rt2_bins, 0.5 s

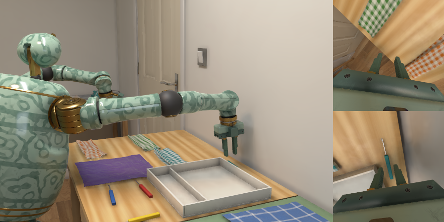R 645 -543 58, 9 -6 -99, 83 -54 10, 29. L 602 97 105, 20 0 -98, -98 0 -20, 35. Base. Camera -578 -1165 521, 77 60 -21, 61 -79 -1

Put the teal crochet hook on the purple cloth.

0 130 125 100 128 128 128 194 128 128 128 128 128 128 174 128 128 128
